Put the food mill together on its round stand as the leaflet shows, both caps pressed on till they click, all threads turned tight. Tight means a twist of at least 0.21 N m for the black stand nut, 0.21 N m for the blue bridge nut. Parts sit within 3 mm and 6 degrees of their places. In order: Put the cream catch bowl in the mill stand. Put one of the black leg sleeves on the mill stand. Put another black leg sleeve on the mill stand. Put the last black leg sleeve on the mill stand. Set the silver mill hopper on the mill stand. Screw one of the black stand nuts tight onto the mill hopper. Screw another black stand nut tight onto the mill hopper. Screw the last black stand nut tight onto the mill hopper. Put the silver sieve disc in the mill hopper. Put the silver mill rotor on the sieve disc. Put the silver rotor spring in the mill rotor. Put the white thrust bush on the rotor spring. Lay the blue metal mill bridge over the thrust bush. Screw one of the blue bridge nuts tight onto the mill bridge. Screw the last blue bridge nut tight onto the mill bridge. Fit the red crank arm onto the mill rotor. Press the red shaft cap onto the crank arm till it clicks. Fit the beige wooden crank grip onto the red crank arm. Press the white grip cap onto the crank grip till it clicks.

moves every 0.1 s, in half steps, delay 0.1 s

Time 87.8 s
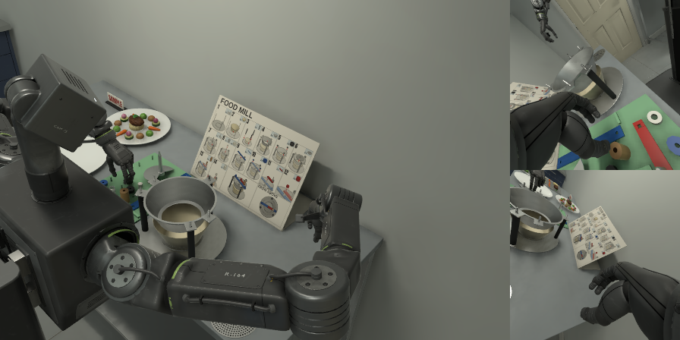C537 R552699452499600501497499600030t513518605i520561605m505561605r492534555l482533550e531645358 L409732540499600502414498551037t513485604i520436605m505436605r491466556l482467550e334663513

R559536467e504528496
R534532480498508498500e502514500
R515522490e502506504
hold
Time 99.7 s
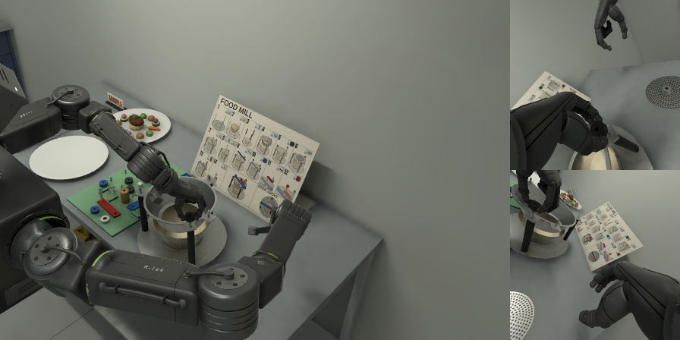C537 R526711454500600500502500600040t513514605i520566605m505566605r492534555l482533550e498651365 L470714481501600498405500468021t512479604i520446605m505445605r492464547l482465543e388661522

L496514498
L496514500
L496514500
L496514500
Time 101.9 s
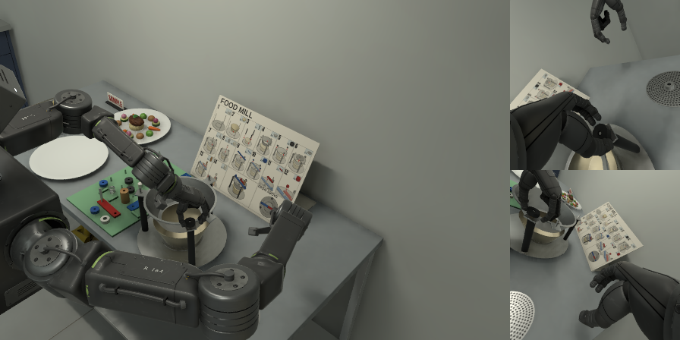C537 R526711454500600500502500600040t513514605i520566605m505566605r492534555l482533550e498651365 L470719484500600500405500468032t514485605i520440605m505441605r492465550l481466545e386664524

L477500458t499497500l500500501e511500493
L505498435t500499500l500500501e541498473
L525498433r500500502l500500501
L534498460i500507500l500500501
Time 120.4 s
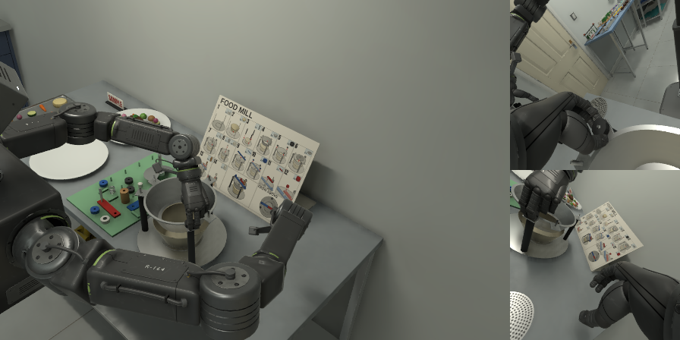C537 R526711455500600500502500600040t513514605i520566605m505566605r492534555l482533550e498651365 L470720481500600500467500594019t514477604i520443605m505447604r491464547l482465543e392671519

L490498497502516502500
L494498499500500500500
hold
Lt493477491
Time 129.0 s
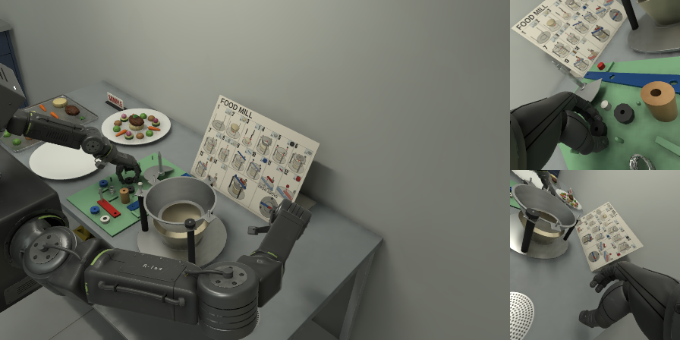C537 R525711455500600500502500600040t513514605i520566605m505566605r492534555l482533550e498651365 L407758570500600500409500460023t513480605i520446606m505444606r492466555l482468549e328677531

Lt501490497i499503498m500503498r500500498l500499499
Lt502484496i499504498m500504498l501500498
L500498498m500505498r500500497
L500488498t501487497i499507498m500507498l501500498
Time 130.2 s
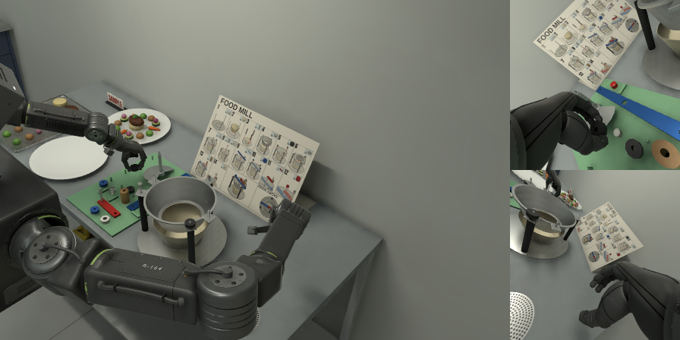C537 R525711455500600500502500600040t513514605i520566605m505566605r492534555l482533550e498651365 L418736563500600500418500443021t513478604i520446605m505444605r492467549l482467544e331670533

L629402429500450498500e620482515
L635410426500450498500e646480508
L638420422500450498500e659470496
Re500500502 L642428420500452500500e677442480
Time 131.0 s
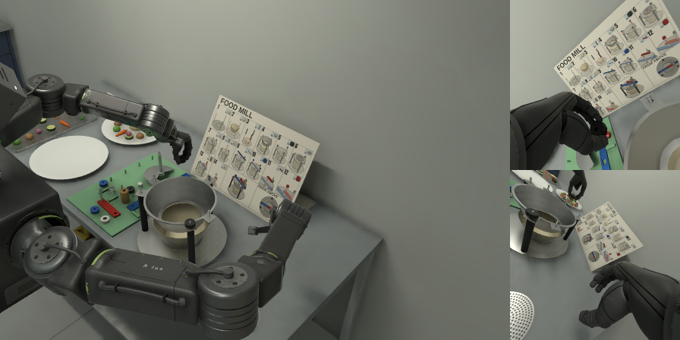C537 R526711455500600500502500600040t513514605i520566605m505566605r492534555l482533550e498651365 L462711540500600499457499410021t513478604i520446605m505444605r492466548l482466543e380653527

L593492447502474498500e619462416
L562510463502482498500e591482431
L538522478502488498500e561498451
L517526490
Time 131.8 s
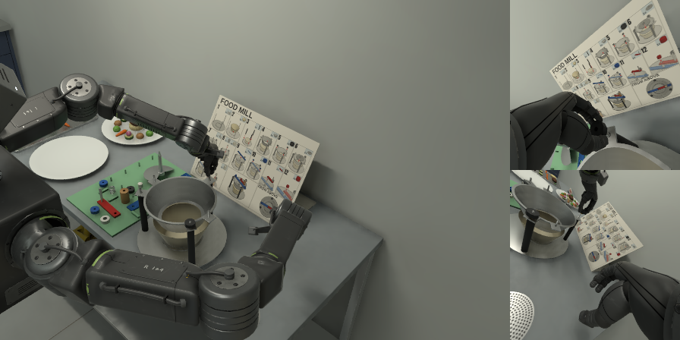C537 R526711455500600500502500600040t513514605i520566605m505566605r492534555l482533550e498651365 L479714531501600500472500404021t513478604i520446605m505444605r492466548l482466543e398649514

hold
hold
hold
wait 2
L494498501
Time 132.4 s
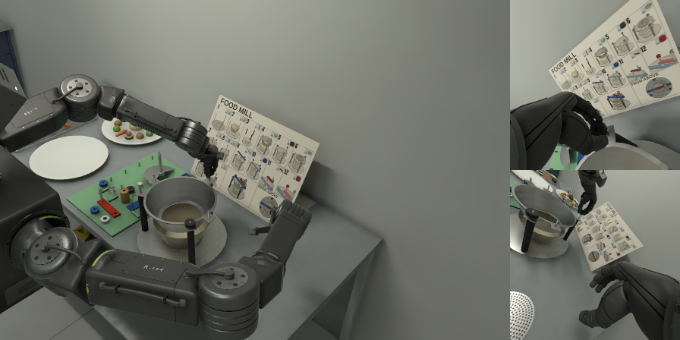C537 R526711455500600500502500600040t513514605i520566605m505566605r492534555l482533550e498651365 L479714531501600500472500404021t513478604i520446605m505444605r492466548l482466543e398649514

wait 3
L496498500
hold
hold
L496500500
L496500502500500502500
L496504502
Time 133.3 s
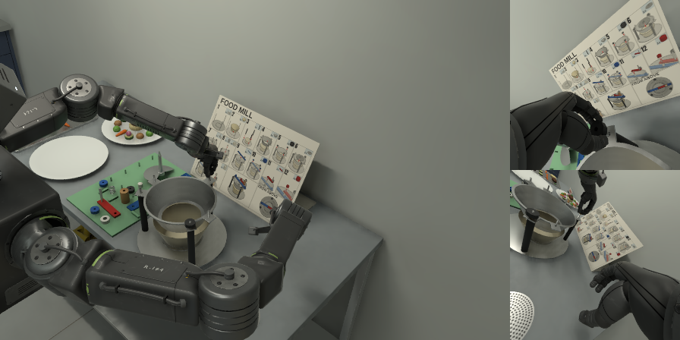C537 R526711455500600500502500600040t513514605i520566605m505566605r492534555l482533550e498651365 L479714531501600500472500404021t513478604i520446605m505444605r492466548l482466543e398649514

L496508502
L496510500500500502500
L496512500
L496512500
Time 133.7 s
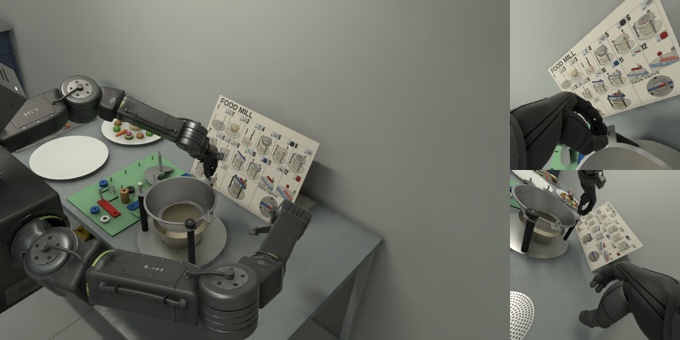C537 R526711455500600500502500600040t513514605i520566605m505566605r492534555l482533550e498651365 L479716531500600500472500404021t513478604i520446605m505444605r492466548l482466543e398651514

L496514500
L496514498
L496514498
L496512498
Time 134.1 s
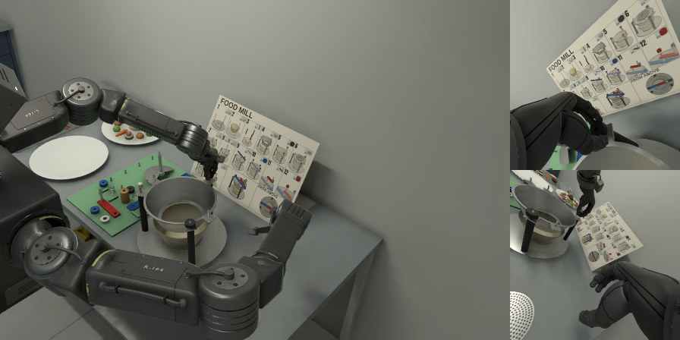C537 R526711455500600500502500600040t513514605i520566605m505566605r492534555l482533550e498651365 L479718531499600500472500404021t513478604i520446605m505444605r492466548l482466543e399652514

hold
hold
hold
L490500487500500498500t501493498i499503499m500503499
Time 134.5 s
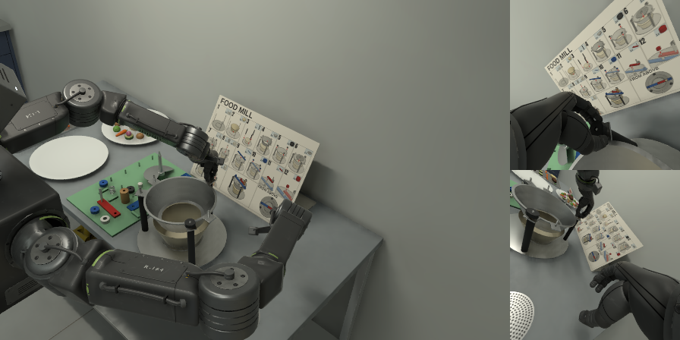C537 R526711454500600500502500600040t513514605i520566605m505566605r492534555l482533550e498651365 L479719531499600500472500404021t513478604i520446605m505444605r492466548l482466543e399653514

L491500477t500501500i500501500m500501500
L511500477i500499500m500499500
L535500486t500504500
L533500504t500504500i499501499m500501499
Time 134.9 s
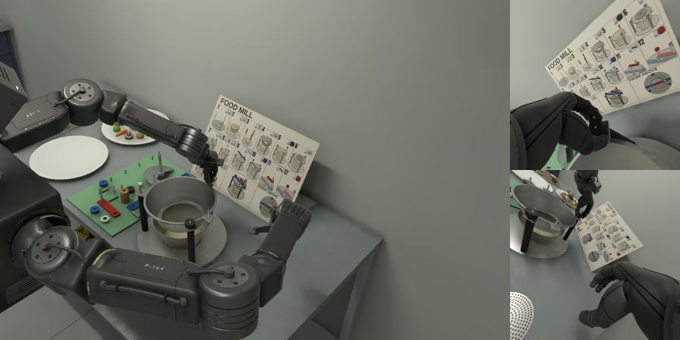C537 R526711455500600500502500600040t513514605i520566605m505566605r492534555l482533550e498651365 L479719530500600500472500404025t513478604i521443606m505439606r492466548l482466543e399652514

L515498524i500498500m500502499
L474498535
L440500535i500497500r500500502l500501502
L429498514r500501505l500501504
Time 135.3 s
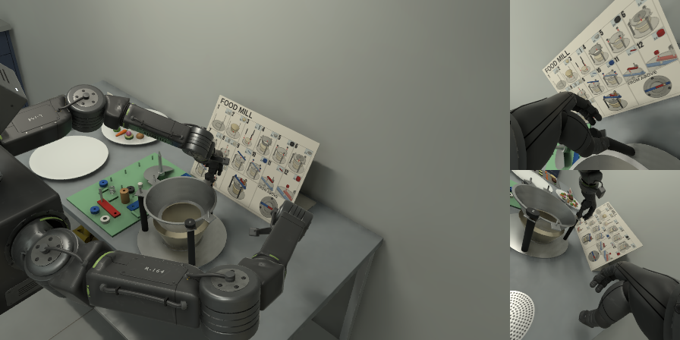C537 R526711454499600500502500600040t513514605i520566605m505566605r492534555l482533550e498651365 L480720533500600500472500404030t517484605i520442606m505440605r492466548l482467543e399654514

L439498491t496497500
L479498470t495494500
L519498458t498497500r500500502l500500502
L554500466t500499500l500500502
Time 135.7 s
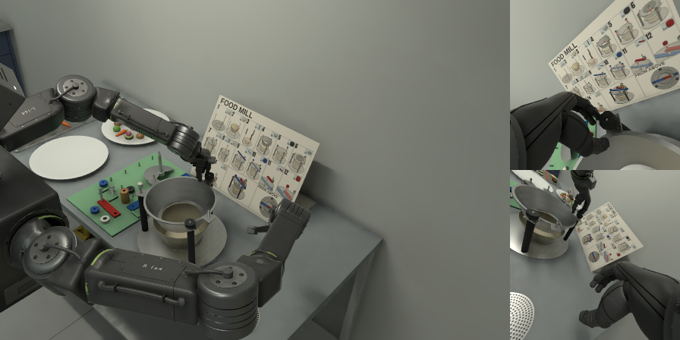C537 R525711455500600500502500600040t513514605i520566605m505566605r492534555l482533550e498651365 L474720531500600500472500404029t512481605i520439606m505440605r492467553l482467547e395652517

L566500482r500500502
L549500507i500506499
L517500526
L472498537i500501500m500502499l500500501e478496521
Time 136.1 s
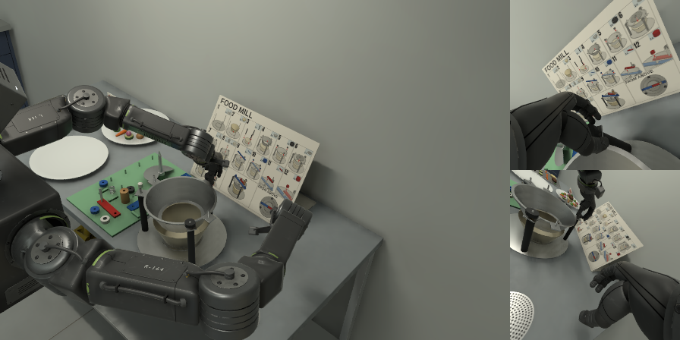C537 R526711454499600500502500600040t513514605i520566605m505566605r492534555l482533550e498651365 L483720530500600500472500404028t513481604i520441605m505440605r492467555l482467549e402656511

L438498535m500501500e456478541
L429498512i500499500r500500501e449476544
L441498491t495497499e463480530
L479498470t495494499e494496505
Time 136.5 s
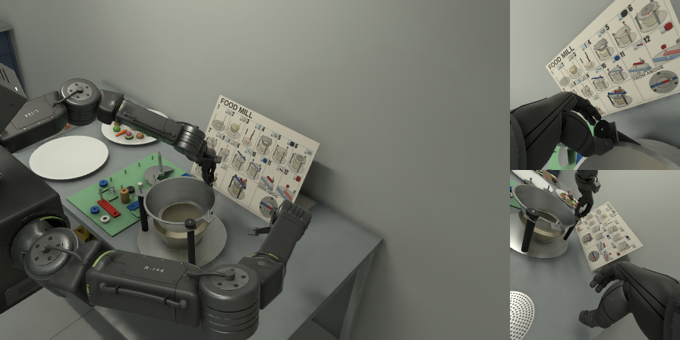C537 R526711454500600500502500600040t513514605i520566605m505566605r492534555l482533550e498651365 L474720533500600500472500404030t514483605i520441605m505441605r492467555l482467550e395652518

L520498460t498498500e528506477
L553500466e549518456
L566500482t501500500e556528447
L549500507i500506500e542526461
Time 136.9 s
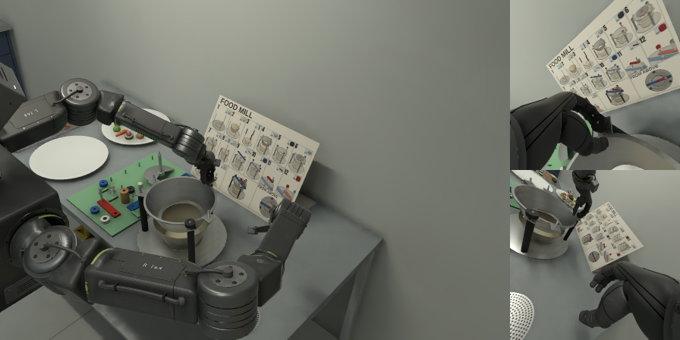C537 R525711455500600500502500600040t513514605i520566605m505566605r492534555l482533550e498651365 L478720530500600500473500404031t512481605i520436605m505438606r492467555l482467550e397653515

L519500526i500503500e516516484
L474498537i500501500
L438498535
L429498514
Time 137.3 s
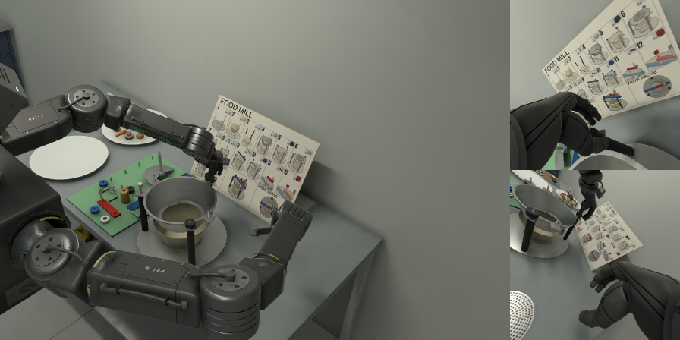C537 R526711454500600500502500600040t513514605i520566605m505566605r492534555l482533550e498651365 L480720533500600500472500404030t517483605i520441605m505441605r492467555l482467550e399654514

L439498491t495498500
L479498472t494495500
L520498460t498498500
L554498466t500499500
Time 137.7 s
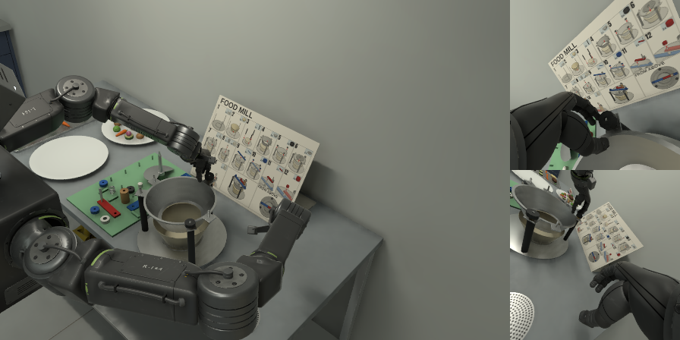C537 R525711455500600500502500600040t513514605i520566605m505566605r492534555l482533550e498651365 L474720531500600500472500404029t512481605i520439605m505441605r492467555l482467550e395653517

L566500482t501500500
L549500507e546522459
L517500526e518512484
L472498537e478496521
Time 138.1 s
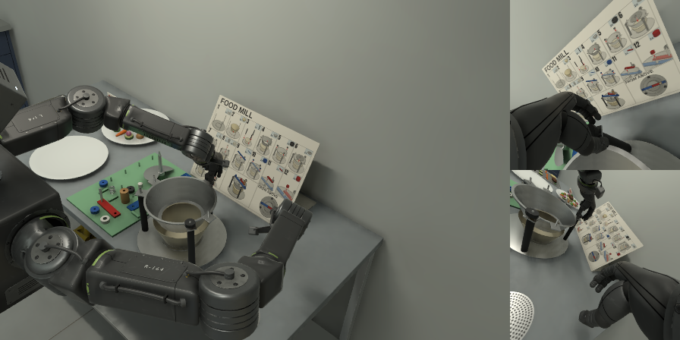C537 R526711454499600500502500600040t513514605i520566605m505566605r492534555l482533550e498651365 L483720530499600500472500404028t513481605i520440605m505440606r492467555l482467550e402656511

L437498533e453482544
L429498512
L439498491
L479500472t495494499
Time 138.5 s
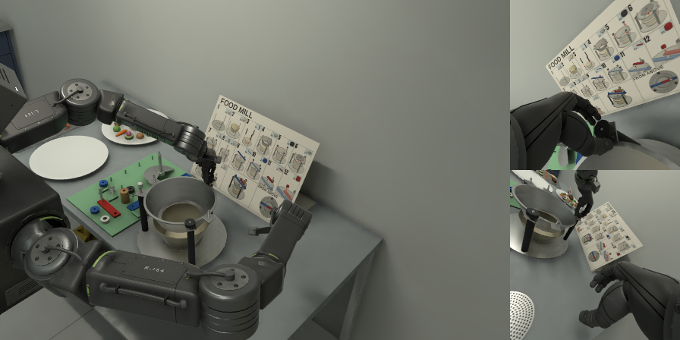C537 R526711454500600500502500600040t513514605i520566605m505566605r492534555l482533550e498651365 L474720533500600500472500404030t514483605i520441605m505441605r492467555l482467550e395652518

L520498460t498498499
L554500466t500499500
L566498482
L549500507
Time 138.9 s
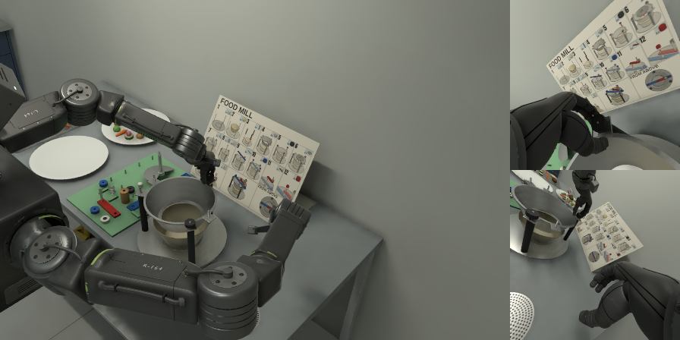C537 R525711455500600500502500600040t513514605i520566605m505566605r492534555l482533550e498651365 L478720530500600500473500404031t512481604i520437606m505438606r492467555l482467550e397653515

L517500526
L472498537e482498520
L440498535e454480541
L429498512
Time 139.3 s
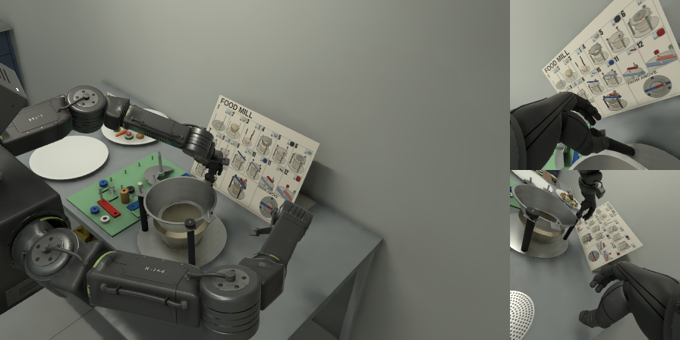C537 R526711454500600500502500600040t513514605i520566605m505566605r492534555l482533550e498651365 L480720533500600500472500404030t517483605i520441605m505441605r492467555l482467550e399655514

L439498491
L479500470t495494499
L520500460t498498499
L555500468
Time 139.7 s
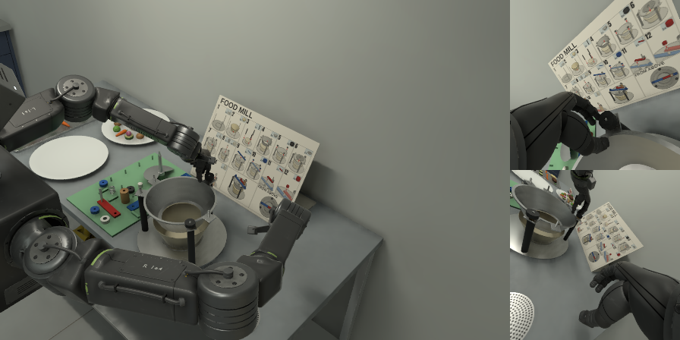C537 R525711455500600500502500600040t513514605i520566605m505566605r492534555l482533550e498651365 L474720531500600500472500404028t512480605i519439605m505441605r492467556l482467550e395652517

L566498482t500501500
L549500507
L517500526
L472498537
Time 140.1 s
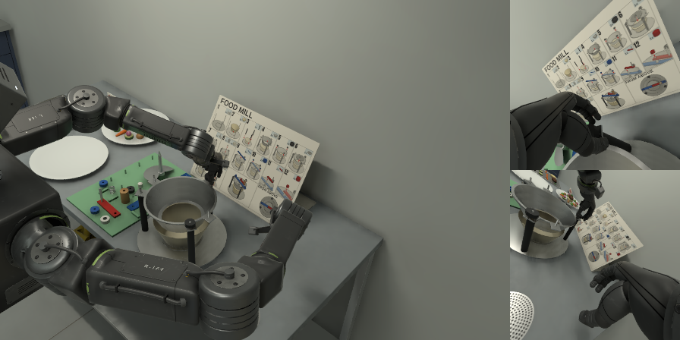C537 R526711454499600500502500600040t513514605i520566605m505566605r492534555l482533550e498651365 L483720530499600500472500404029t512481604i520440605m505440606r492467555l482467550e402656511

L438498535e455484543
L429498512e449476544
L437498493e457476533
L458500487t496494499e474488519
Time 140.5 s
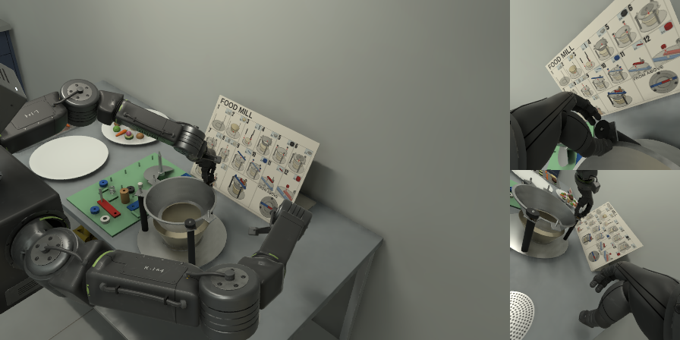C537 R525711455500600500502500600040t513514605i520566605m505566605r492534555l482533550e498651365 L474720533500600500472500404030t513483605i520441605m505441605r492467555l482467550e394653518

Lt499497500e489496507
Lt500499500
hold
L496498498
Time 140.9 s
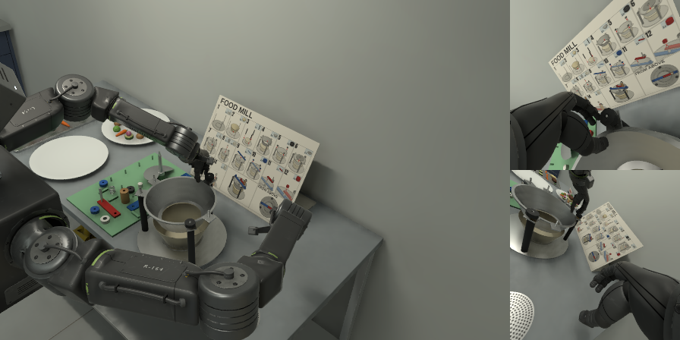C537 R526711454500600500502500600040t513514605i520566605m505566605r492534555l482533550e498651365 L472720532500600500472500404028t512481605i520441605m505441605r492467556l482467550e393652519

hold
L507498491
L528498477
L549498470
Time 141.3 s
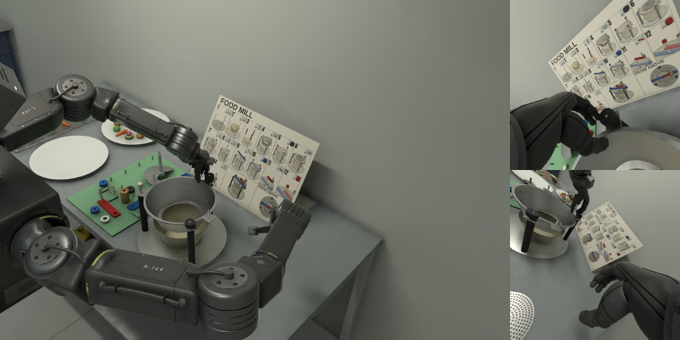C537 R525711455500600500502500600040t513514605i520566605m505566605r492534555l482533550e498651365 L473720531500600500472500404028t512481605i520440605m505441605r492467556l482467550e394652518

L566498478
L560500495
L536500516i500505499
L495498531i500501500
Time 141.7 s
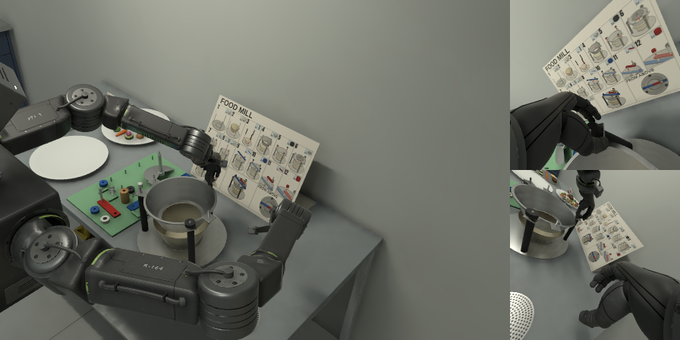C537 R526711455500600500502500600040t513514605i520566605m505566605r492534555l482533550e498651365 L482720529500600500472500404029t512481605i520440605m505439606r492467556l482467550e401655512

L454498537500500498500
L430498526
L430498504
L456500481t495495499
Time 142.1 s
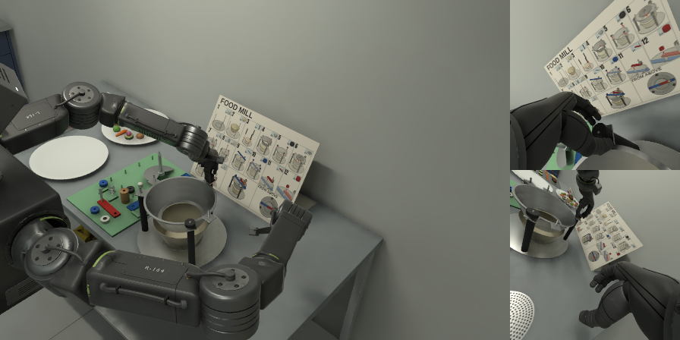C537 R526711454500600500502500600040t513514605i520566605m505566605r492534555l482533550e498651365 L476720534500600500472500404031t514484605i520441605m505441605r492467556l482467550e395654518

L500500462
L540500459
L563498473
L560500493
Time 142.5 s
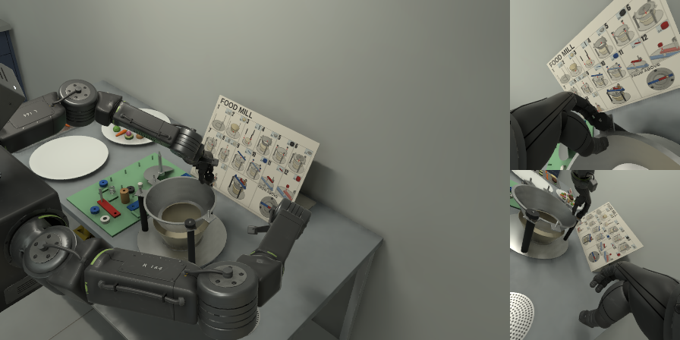C537 R525711455500600500502500600040t513514605i520566605m505566605r492534555l482533550e498651365 L478720530500600500473500404031t512481604i520437606m505438606r492467556l482467550e398655515

L536500516i500505499
Re503500508 L496498533i500501500e498502502
L454498539t500501500e463484532
L430498526
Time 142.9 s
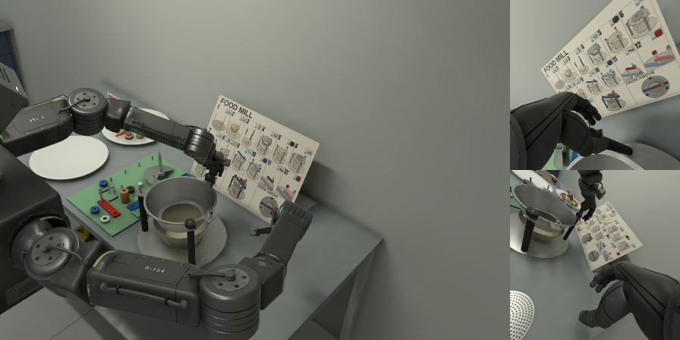C537 R526711454499600500502500600040t513514605i520566605m505566605r492534555l482533550e498651365 L482720532500600500472500404028t512480604i520441605m505440605r492467556l482467550e401657512

L430498502
L456500481t495495500
L500498462t498496500
L540500461
